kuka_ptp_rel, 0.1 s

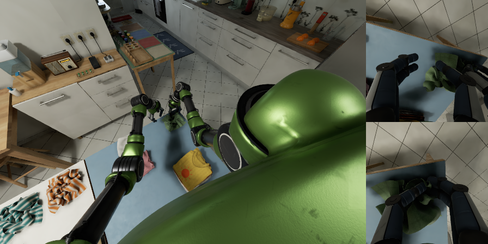R joints 19 24 75 40 -106 85, 592 -321 834, 0 0 -100, -8 -100 0, 0, tips 0 -9 142, 12 9 144, -12 8 144. L joints -33 37 63 29 -72 131, 599 -176 890, 0 0 -100, 18 -98 0, 35, tips 0 26 146, 12 -25 147, -12 -25 147. Torso joints 628. Base. Camera 91 -42 1619, 43 -30 -85, -58 -82 0

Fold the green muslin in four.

R: PTP_REL {A1 -0.16, A2 0.00, A3 0.00, A4 0.01, A5 0.10, A6 0.12}
R: SET_thumb({thumb_x 0.0, thumb_y 1.8, thumb_z -1.0})
R: SET_index({index_x 0.0, index_y -0.9, index_z 0.0})
L: GRIP(34.5)
